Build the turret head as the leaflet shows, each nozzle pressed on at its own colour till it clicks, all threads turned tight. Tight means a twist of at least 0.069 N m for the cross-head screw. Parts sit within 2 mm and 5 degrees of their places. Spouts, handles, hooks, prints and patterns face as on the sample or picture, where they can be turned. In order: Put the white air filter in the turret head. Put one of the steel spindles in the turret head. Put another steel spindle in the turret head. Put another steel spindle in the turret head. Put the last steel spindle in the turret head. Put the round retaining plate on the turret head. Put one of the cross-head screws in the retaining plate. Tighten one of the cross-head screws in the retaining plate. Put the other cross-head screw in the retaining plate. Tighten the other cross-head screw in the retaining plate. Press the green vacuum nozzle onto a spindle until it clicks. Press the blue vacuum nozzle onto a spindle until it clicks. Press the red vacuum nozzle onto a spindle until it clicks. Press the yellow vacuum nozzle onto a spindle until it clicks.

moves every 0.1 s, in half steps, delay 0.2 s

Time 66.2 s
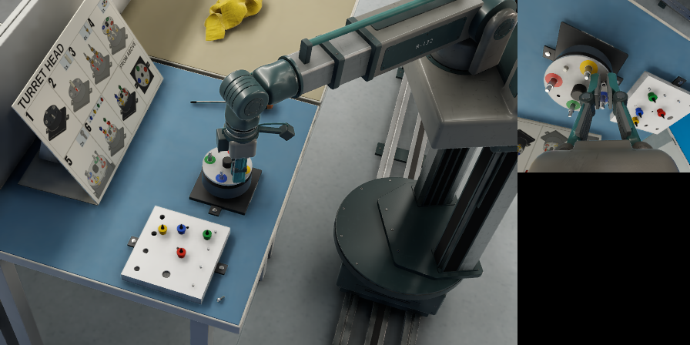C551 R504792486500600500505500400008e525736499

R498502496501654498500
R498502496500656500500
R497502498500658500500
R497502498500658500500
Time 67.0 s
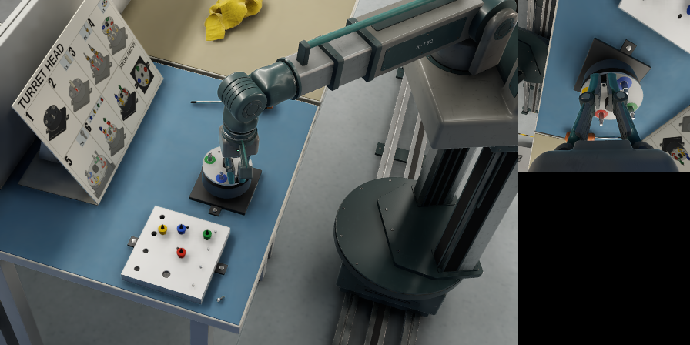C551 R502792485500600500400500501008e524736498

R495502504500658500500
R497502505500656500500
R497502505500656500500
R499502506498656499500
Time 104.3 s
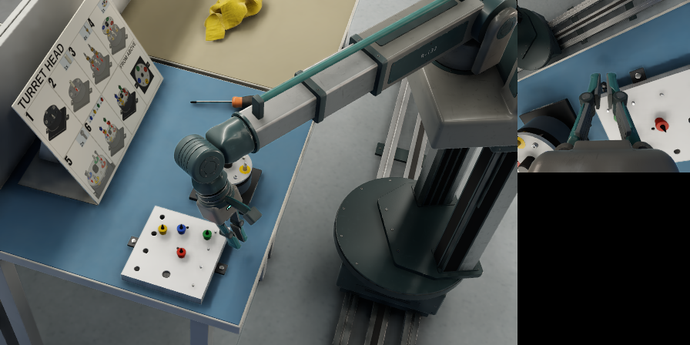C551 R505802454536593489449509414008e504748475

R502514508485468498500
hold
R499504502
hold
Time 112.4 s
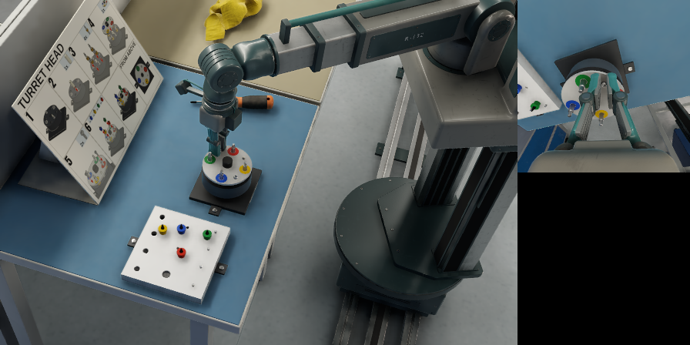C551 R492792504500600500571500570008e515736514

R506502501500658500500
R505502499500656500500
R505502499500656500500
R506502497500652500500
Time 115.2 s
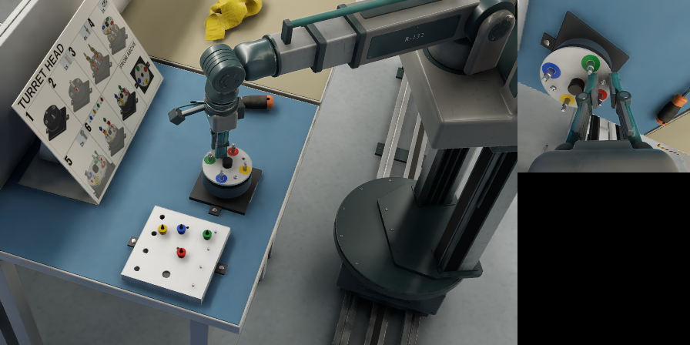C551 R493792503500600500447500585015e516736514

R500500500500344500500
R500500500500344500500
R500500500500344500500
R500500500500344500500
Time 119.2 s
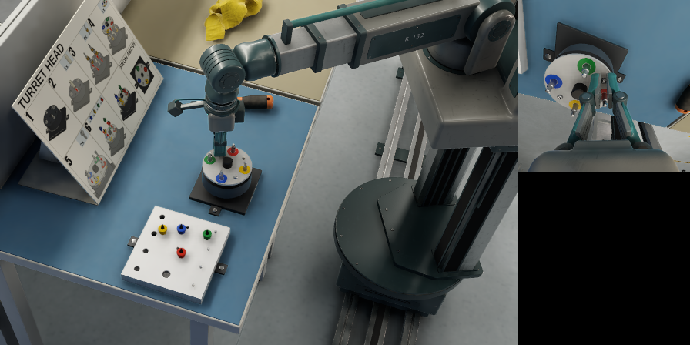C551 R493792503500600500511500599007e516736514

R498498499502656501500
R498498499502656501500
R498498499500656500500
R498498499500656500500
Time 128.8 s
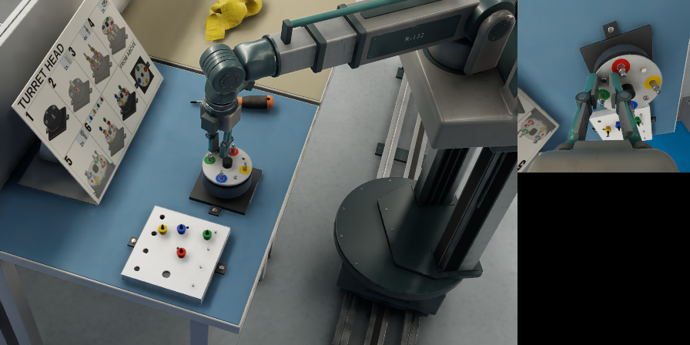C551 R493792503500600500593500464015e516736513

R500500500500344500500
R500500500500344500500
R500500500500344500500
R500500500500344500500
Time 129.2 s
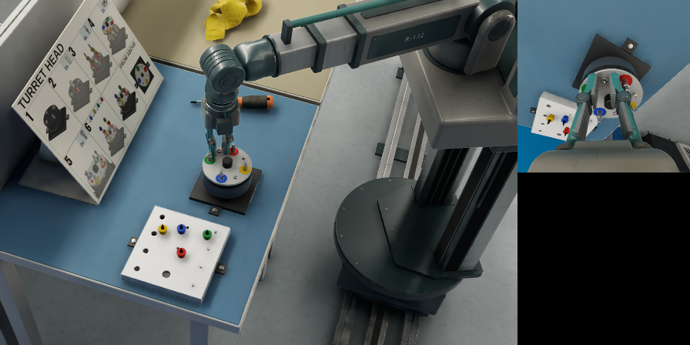C551 R493792503500600500590500545015e516736513

R500500500500344500500
R500500500500344500500
R500500500500344500500
R500500500500344500500
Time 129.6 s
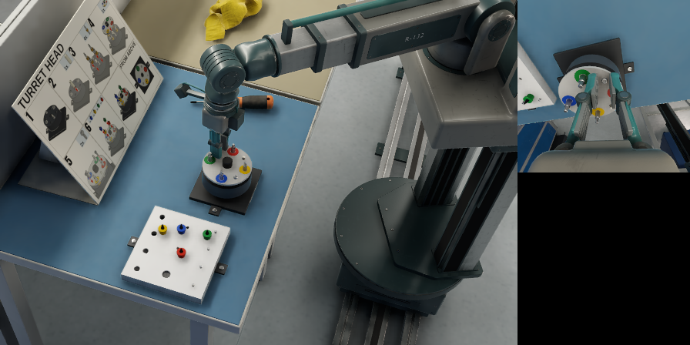C551 R493792503500600500527500596015e516736513

R500500500500344500500
R500500500500344500500
R500500500500344500500
R500500500500344500500
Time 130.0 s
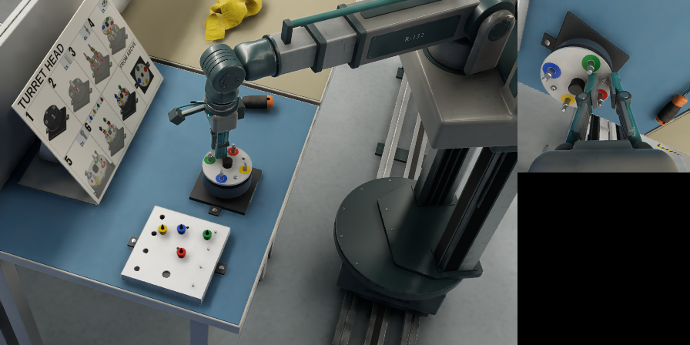C551 R493792503500600500447500585015e516736513

R500500500500344500500
R500500500500344500500
R500500500500344500500
R500500500500344500500
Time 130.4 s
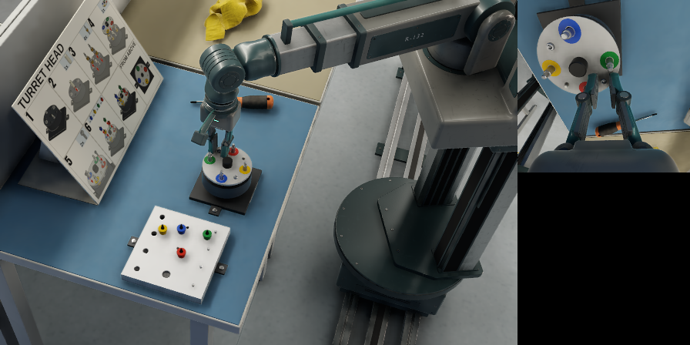C551 R493792503500600500402500518015e516736513

R500500500500344500500
R500500500500344500500
R500500500500344500500
R500500500500344500500
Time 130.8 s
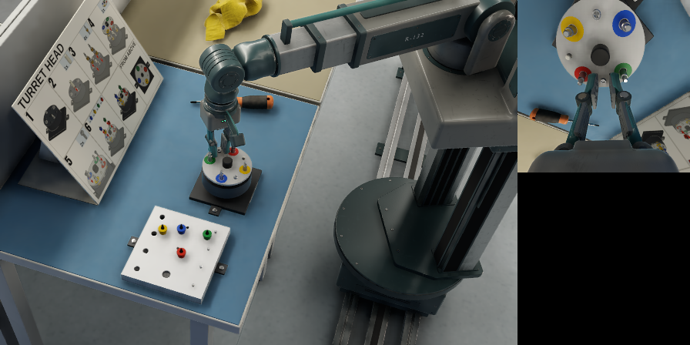C551 R493792503500600500421500439015e516736513

R500500500500344500500
R500500500500352500500
R500502500500388500500
R500502500500430500500
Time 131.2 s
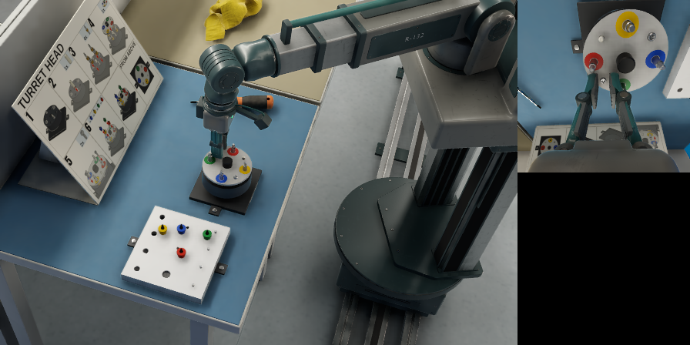C551 R493792503500600500491500400015e516736513

hold
hold
hold
R500502500500498500485
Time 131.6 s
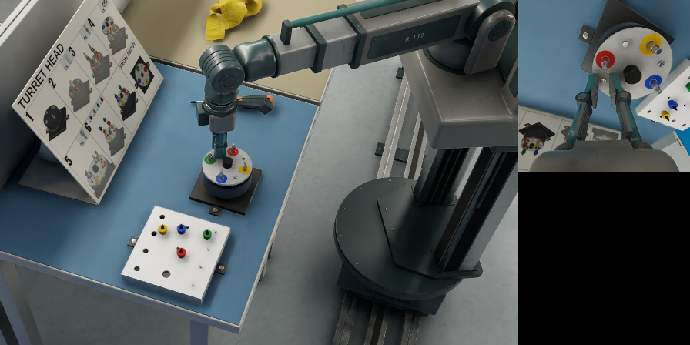C551 R493792503500600500521500402015e516736513

hold
hold
hold
hold
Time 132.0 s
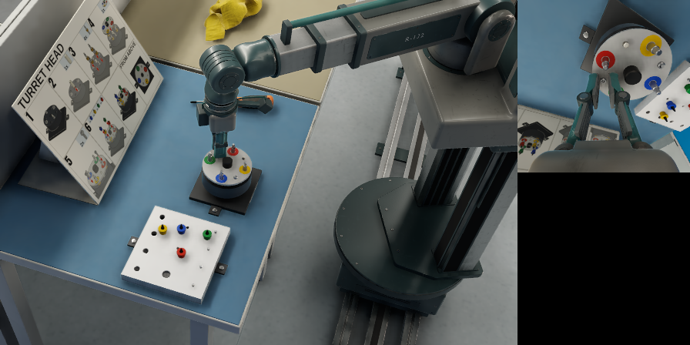C551 R493793503500600500522500403008e516736513

hold
hold
hold
R500500500500548500500
R500500500500594500500
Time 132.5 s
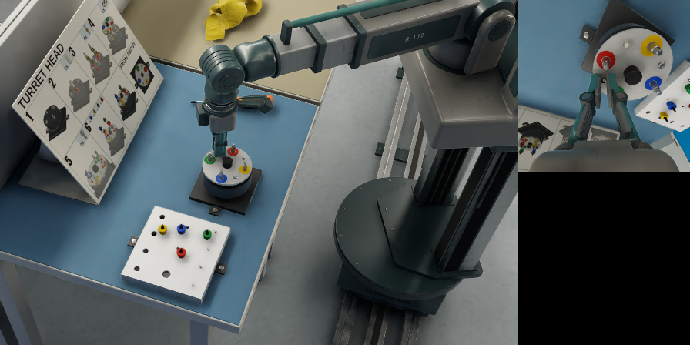C551 R493793503500600500522500403007e516736513

R500500500500632500500
R500500500500646500500
R501500498500652500500
R501500498500656500500
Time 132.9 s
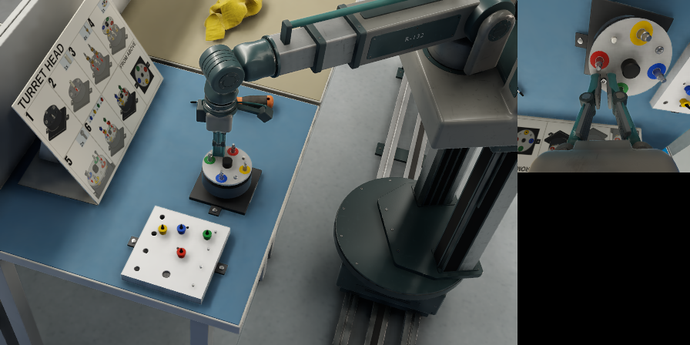C551 R493793503500600500476500403007e516736513

R501500498500656500500
R501500498500656500500
R499500497500656500500
R499500497500656500500
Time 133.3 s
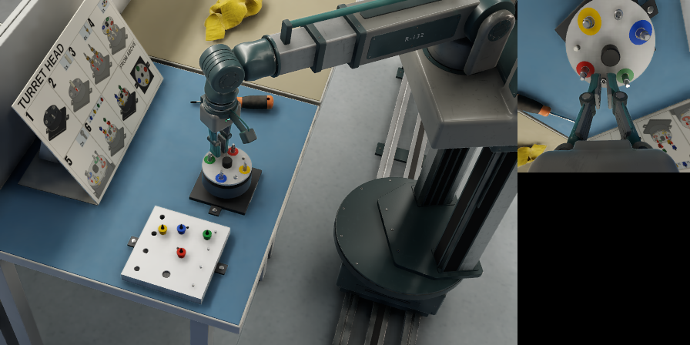C551 R493793503500600500412500452007e516736514

R499500497500656500500
R499500497500656500500
R499500497500656500500
R499500497500656500500
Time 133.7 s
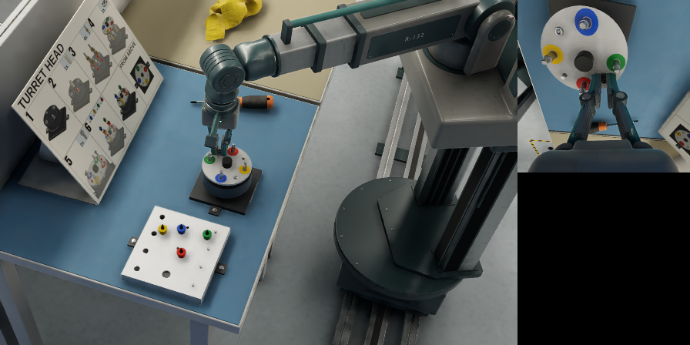C551 R493793503500600500405500532007e516736514

R498500499500656500500
R498500499500656500500
R498500499500656500500
R498500499500656500500
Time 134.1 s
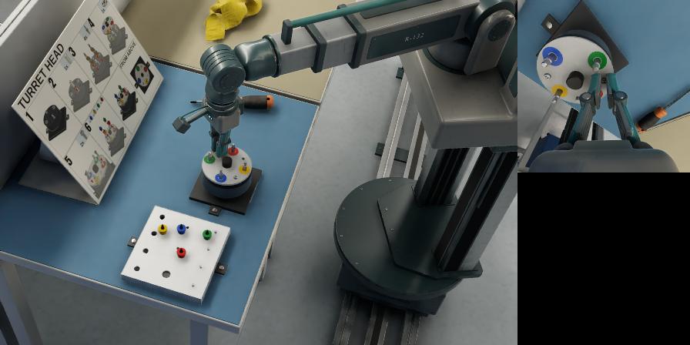C551 R493793503500600500460500592007e516736513

R498500499500656500500
R498500499500658500500
R498500499500656500500
R498500499500656500500
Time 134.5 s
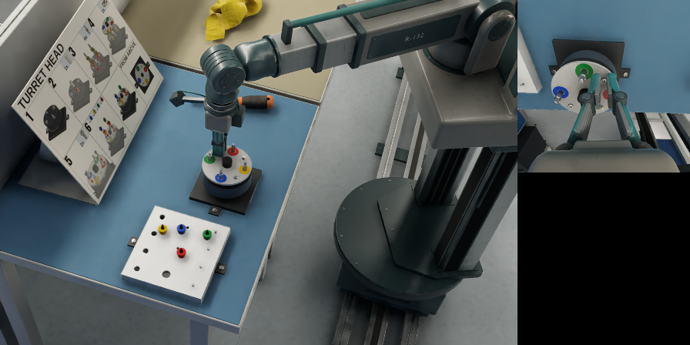C551 R493793503500600500541500591007e516736513

R498500499500656500500
R498500499500656500500
R498500499500656500500
R500500500500656500500
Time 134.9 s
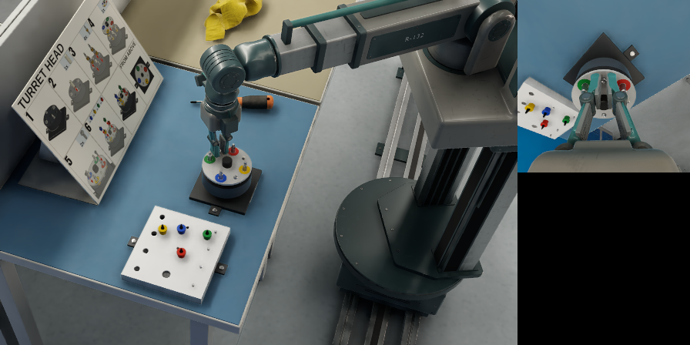C551 R493793503500600500595500531007e516736513

R500500500500656500500
R500500500500650500500
R500500500500614500500
R500500500500570500500
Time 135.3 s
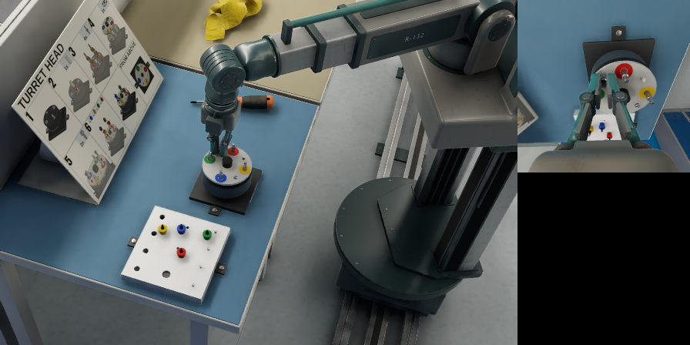C551 R493793503500600500587500450007e516736513

hold
hold
hold
R500500500500502500500
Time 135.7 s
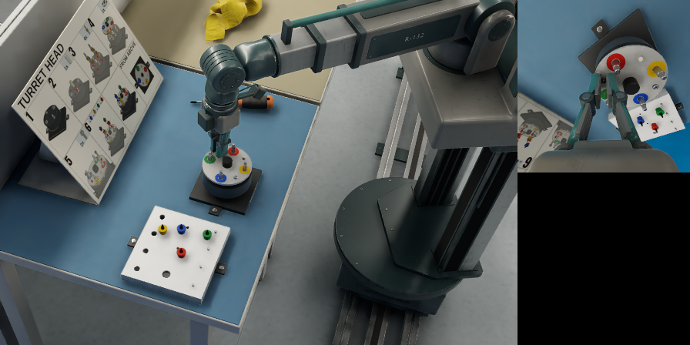C551 R493793503500600500561500421007e516736513

hold
hold
R500500500500500500510
R500500500500500500508
hold
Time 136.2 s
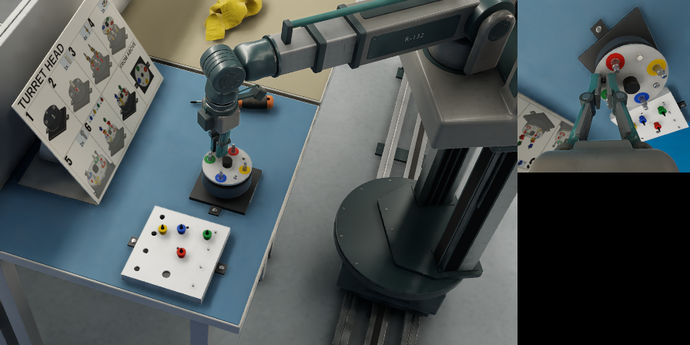C551 R493793503500600500560500420008e516736513

hold
R500500500500494500500
R500500500500454500500
R500498500500410500500
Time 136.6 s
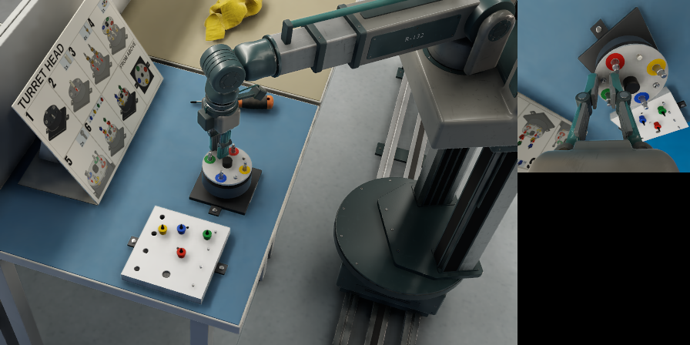C551 R493792503500600500560500420015e516736513

R500498500500372500500
R500498500500354500500
R500498500500348500500
R500500500500346500500
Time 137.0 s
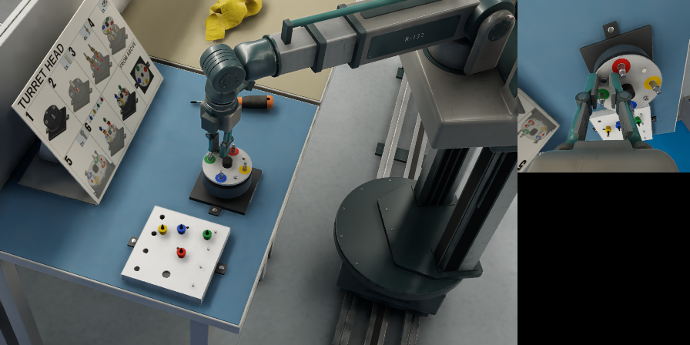C551 R493792503500600500593500464015e516736513

R500500500500344500500
R500500500500346500500
R500502500500356500500
R500502500500376500500
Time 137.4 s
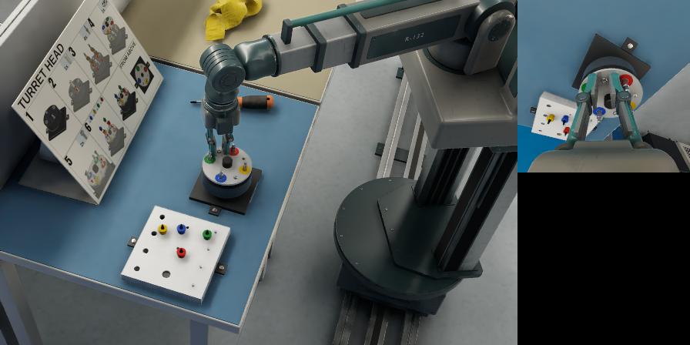C551 R493792503500600500590500544015e516736513

R500504500500414500500
hold
hold
R500502500500494500485
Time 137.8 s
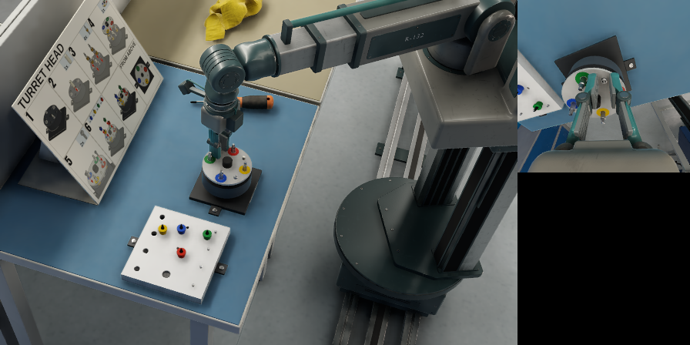C551 R493792503500600500554500584015e516736513

hold
hold
hold
hold
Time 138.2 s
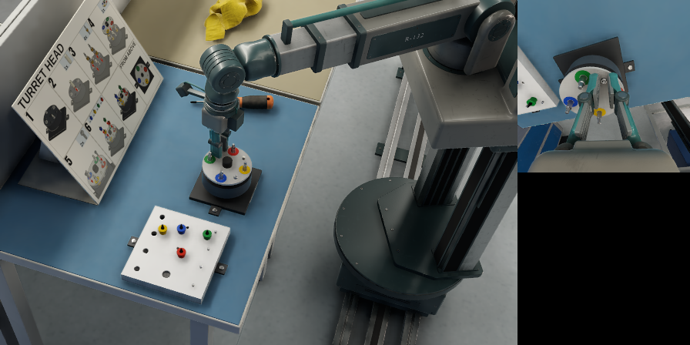C551 R493793503500600500551500586008e516736514

hold
hold
hold
R498500499500546500500
R498500499500592500500
